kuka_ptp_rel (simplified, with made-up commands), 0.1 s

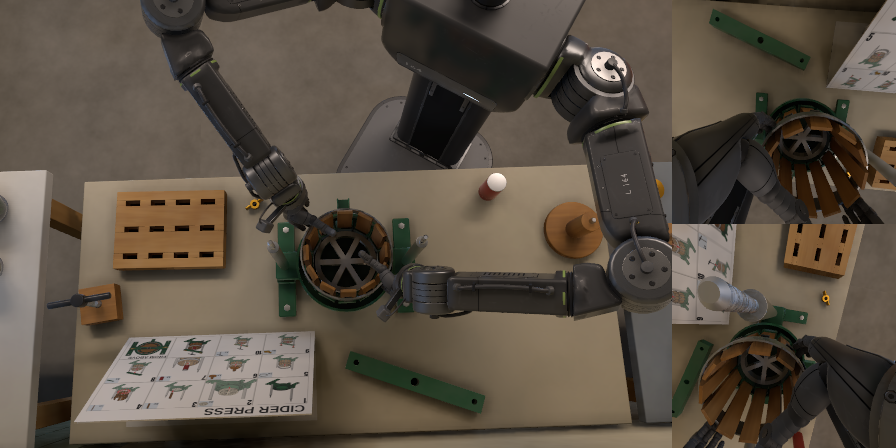R joints 108 44 -123 116 103 -45 154, 448 -71 975, 3 86 -51, -2 -51 -86, 81, tips 13 -31 89, 17 108 91, 5 102 96, -10 111 88, -26 106 69. L joints 104 39 -118 107 112 -51 136, 461 46 976, -15 -85 -50, -8 -50 86, 81, tips 13 31 89, 17 -105 93, 5 -103 94, -10 -111 88, -26 -106 69. Torso joints 747. Base. Camera 619 60 2048, -18 -10 -98, -50 87 0

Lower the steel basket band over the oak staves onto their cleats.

R: PTP_REL {A1 0.13, A2 0.27, A3 0.04, A4 0.18, A5 0.07, A6 -0.18, A7 -0.10}
R: SET_middle({middle_x 0.3, middle_y 2.4, middle_z -1.6})
L: PTP_REL {A1 0.01, A2 0.03, A3 0.14, A4 -0.22, A5 0.19, A6 -0.23, A7 -0.23}
L: SET_index({index_x 0.3, index_y -3.2, index_z -2.0})
